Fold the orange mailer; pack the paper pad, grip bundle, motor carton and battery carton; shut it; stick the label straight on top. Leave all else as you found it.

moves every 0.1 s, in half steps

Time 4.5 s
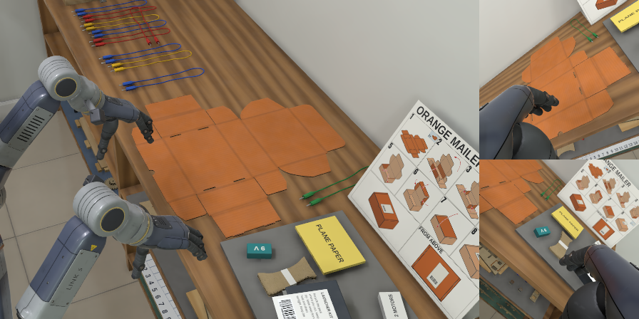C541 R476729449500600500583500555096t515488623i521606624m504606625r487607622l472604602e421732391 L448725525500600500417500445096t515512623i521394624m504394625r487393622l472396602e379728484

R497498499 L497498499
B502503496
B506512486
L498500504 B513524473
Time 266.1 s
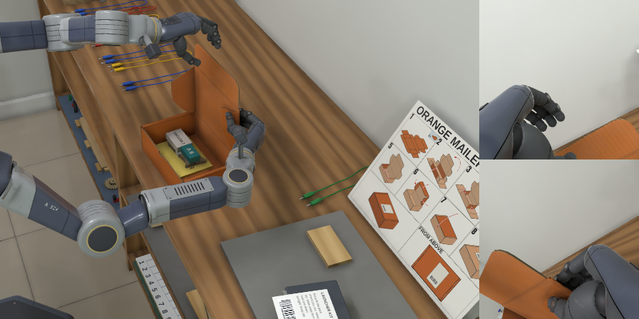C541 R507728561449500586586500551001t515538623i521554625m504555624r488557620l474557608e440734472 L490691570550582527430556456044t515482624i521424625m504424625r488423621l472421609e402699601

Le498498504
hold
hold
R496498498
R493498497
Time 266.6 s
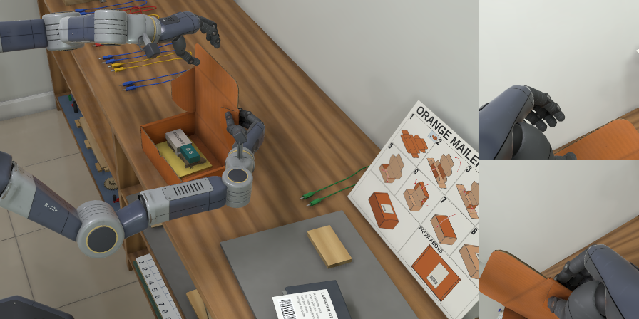C541 R507728561449500586586500551001t515538623i521554625m504555624r488556620l474557608e439734472 L490691570550582527430557456044t515482624i521424625m504424625r488423621l472421609e402699601

R491498497 B503500500
R484498494 B507500500
R481500493 B510500500
R478500492t505530485l499500500 B512500500
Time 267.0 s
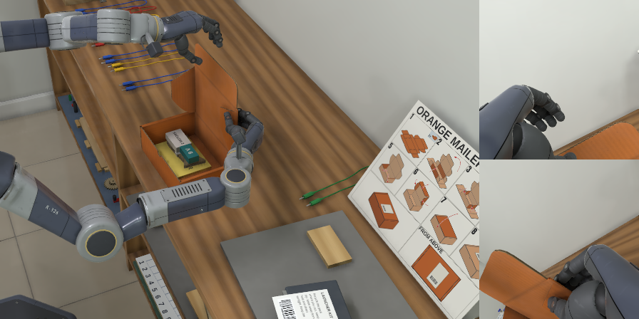C541 R507728560449500586586500551001t515538623i521554625m504555624r488556620l474556608e439737471 L492691571550582527430557456044t515482624i521424625m504424625r488423621l472421609e404699602

R475498490 B513500500
R475498490 B512500500
R477498491 B510500500
R481496493 B507500500
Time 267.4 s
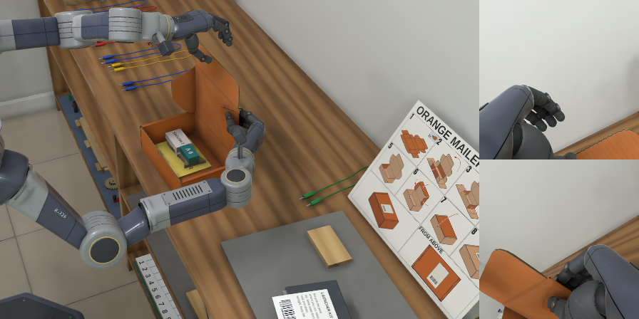C541 R507728561449500586586500551001t515538623i521554625m504555624r488556620l473556608e440741471 L497691573550583527430556456044t515482624i521424625m504424625r488423621l472421609e409699604

B504500500
R494498499
hold
hold
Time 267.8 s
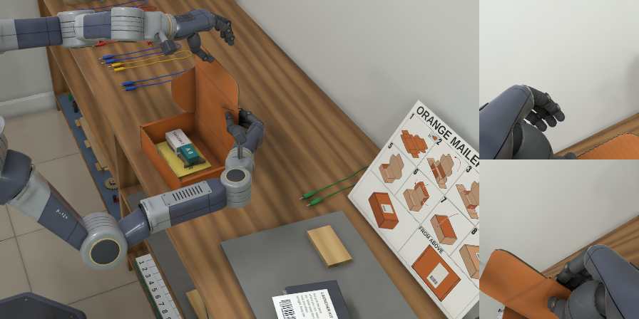C541 R507728561449500586586500551001t515538623i521554625m504554624r488556620l473556608e440742471 L498691574550582527430557456044t515482624i521424625m504424625r488423621l472421609e410699605

hold
L506500501
L539504508503502501500
Rt504530486m501486492r500498500 L571510514506504501500
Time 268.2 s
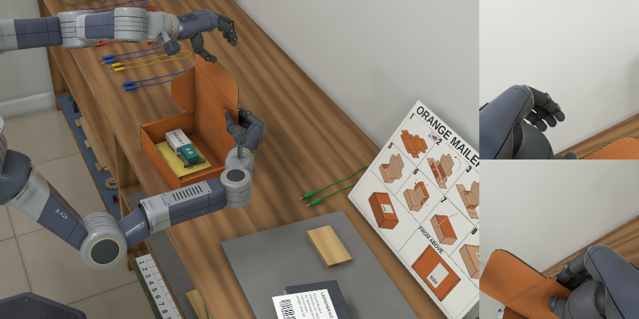C541 R507728561449500586586500551001t515538623i521554625m504554624r488556620l473556608e440742471 L502691574550582527430557457044t515482624i521424625m504424625r488423621l472421609e411698603

L567522519506504501500
L546532520
L520542513e493516504
L500544504
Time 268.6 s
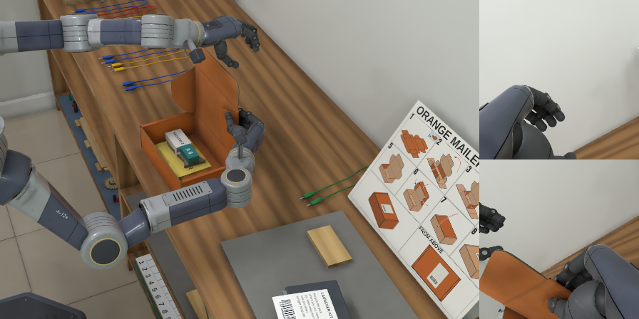C541 R507728561449499586586500551001t514537623i520553625m501554623r488555620l473556608e440742471 L513698578549582528428557460044t515482624i521424625m504424625r488423621l472421609e412700601

L496528500
hold
L497502499
hold
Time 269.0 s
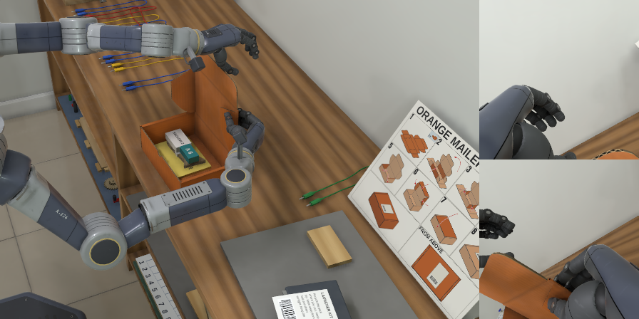C541 R507728561449499586586499551001t514537623i520553624m501554623r488555620l473556608e440742471 L513702578550582528428557460043t515482624i521424625m504424625r488423621l472421609e411702602

hold
Lt501501501
R498498501
Rt505531485i499480490m504487491r500498499
R498498501 Lt501501500
Lt501502500
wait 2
L476494489503500491500
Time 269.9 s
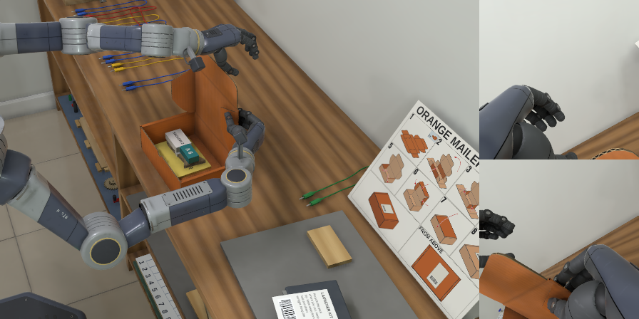C541 R507728561449499586586500551001t514537624i521553624m501553623r488555620l473556608e441742471 L513702578550582528428557460044t515482625i521424625m504424625r488423621l472421609e411702602

L456490476508500483500t500502499
L448494471514500477500
L449502473517500475500
Ri499483491m504486491 L449510473518500472500e478530514
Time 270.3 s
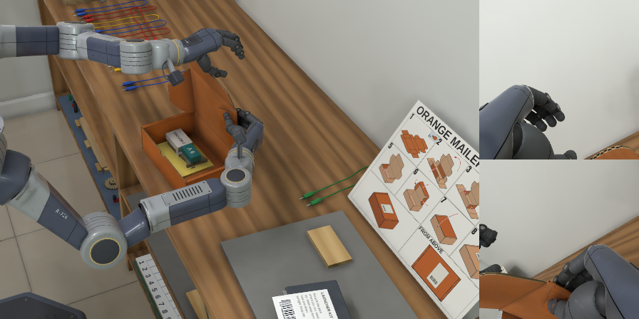C541 R506728561448500585585499552002t513536624i521551624m501554623r487556620l473557609e440742471 L503701573562570535439571466041t516480624i521424625m504424625r488423621l472421609e407708605

L452518474518500469500t499505500e479532509
L459526477518500469500e478536507
L466534481516500473500t498506500e481534503
L478536488507500488500t498506501e487524499
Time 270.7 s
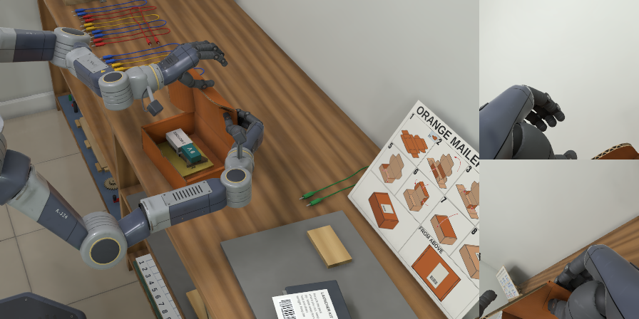C541 R506728561448500585585499552002t513536624i519552624m502554623r488556621l473557609e441742471 L495705568576550542456587476042t516481624i521424625m504424625r488423621l472421609e403714606

L488534496496500505500t498506501
L498524501489498519500
Ri500484492l499499500 L503514505485498529500t498506500
L506508506483500532500
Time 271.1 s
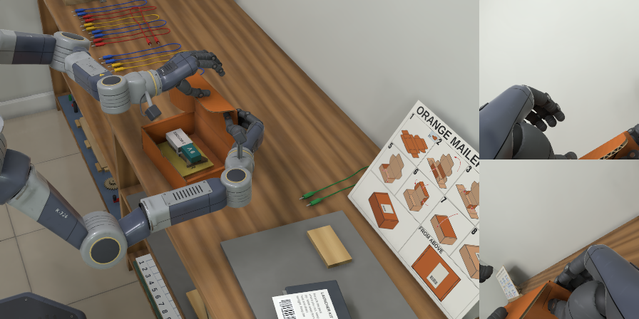C541 R507728561448500585585499552002t513536624i520552624m502554623r488556621l473557609e441741471 L494710568569561539447579470043t515481624i521424625m504424625r488423621l472421609e403716605

L506508506481502534500e514482496
L506510506481500534500e516480495
L506512506483500532500t498509500e515484490
R502496499 L506512506483500532500t498510501e515482490
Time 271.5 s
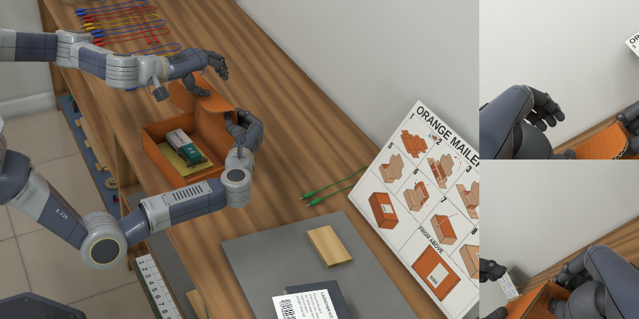C541 R506728561448500585585499552002t514536624i522551624m502554623r488556621l472557609e441742471 L496712568552580529431560460040t515478624i521424625m504424625r488423621l472421609e406712604

L508512505482500535500
L509514506482500535500t498513501
Rt506533484l499498500 L506516506481502534500t498514501
L503516505483502532500t498514501
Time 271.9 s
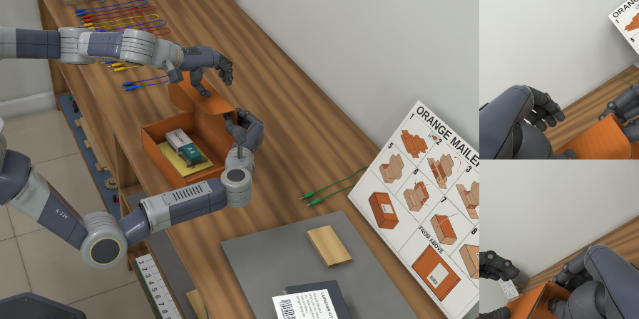C541 R506728561448500585585499552002t514536624i522551624m502554623r488556621l472557609e441742471 L497714569531594517419535454040t515479624i521424625m504424625r488423621l472421609e410708601

L501516502483500532500t498515501
L501516502481500534500
Rt507533484l499497499 L501516502481500534500
L501516502482500531500t500505500
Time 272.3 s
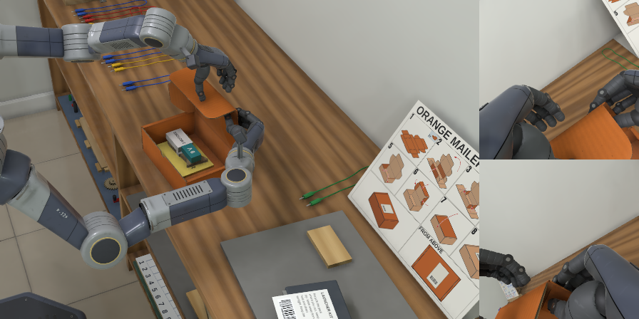C541 R507728561448500586586499552001t514536624i522551624m502554623r488556621l472557609e441742471 L497717569507600504413508451051t514490625i521424625m504424625r488423621l472421609e413704596

L501516502482500531500t500501500
L501514502482500531500t500499500e520468475
L501514502482500531500t500497500e520464473
L501514502482500531500t501496500e520462468
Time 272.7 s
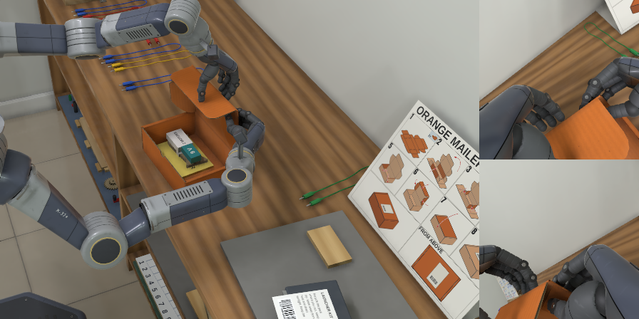C541 R507728561448500586586499552001t514536624i522552624m502553623r488555620l472556609e441741471 L497721569482598490415480452051t513490625i521424625m504424625r488423621l472421609e417697591

L499514503484500527500t501495499
L498508501491500515500t501494499
Lt502496500i500502500m500501500r500503500l500503500
L497502499500500500500t502492500i500504500m500503500r500506500l500506500
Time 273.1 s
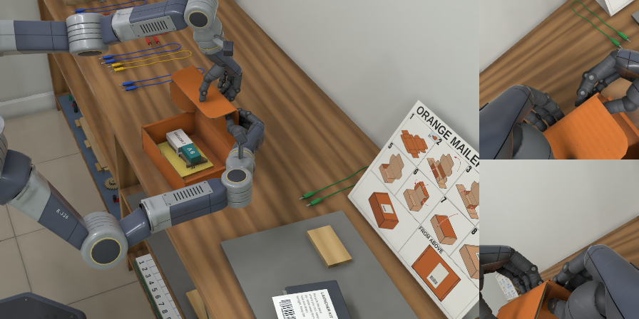C541 R507728561448500586586499552001t514536624i522552624m502553623r488555620l472556609e441741471 L497722569469593482419464454050t514489624i521423625m504423625r488424621l472421609e420692586

Rr500497499l500498500 Li500505500r500506500l500507500
hold
Lt501491499m500503499r500501500
R496496500501500497500r501497499l500497499 L493504497502500496500r500501500
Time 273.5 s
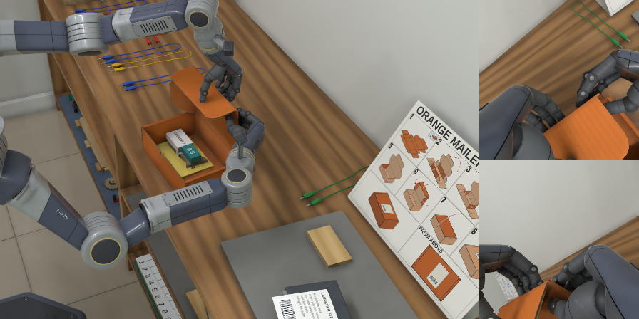C541 R507728561448500586586499552001t514536624i522552624m502553623r487555620l472556609e441742471 L497722569469593482419464454048t514488624i521425625m504425625r488427622l472428609e420692586

R492498498507496488500 L489510490506496491500
R488498496513492480500 L485518484507494486500
R480500491514492477500 L475520480510496482500
R475502487511492476500 L467520478512498478500
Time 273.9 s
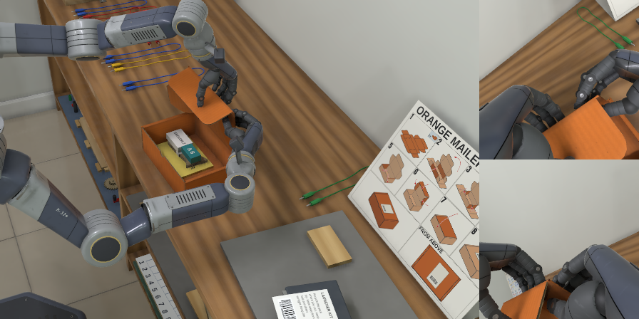C541 R505728559444500583582485555001t515536624i522552624m502553623r488554620l472553608e440742472 L494724567478597487417475450045t512486624i521426625m504426625r488427622l472428609e417699590

R470504483513492475500 L462524474516500473500
R468508483513492472500 L459528474518500472500t503495500
R468510483513492472500 L459532474518500472500t503496500m500501500
R468514483513490472500 L462534474518500472500t504497501i500501500
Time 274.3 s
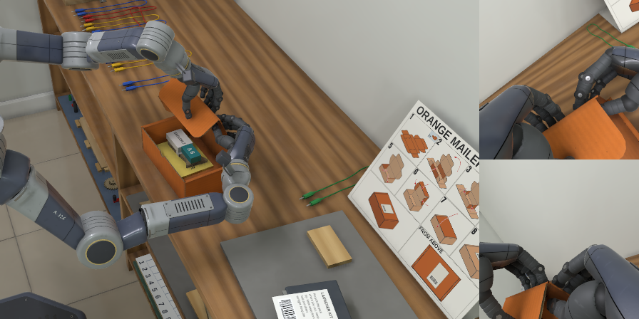C541 R498731555440504580573463557001t515536624i522552624m502553623r488554620l472553608e438743473 L488729563499600500414499449045t512486624i521426625m504426625r488427622l472428609e411710596

R468516483512490471500 L464538478517500470500t504498501m500500501
R470518483510492472500 L467538478515500471500e469542515
R471520485510492475500 L471538481514500474500t504498500i500501500
R478516488509492477500 L476534485512500478500t503499500i500499500
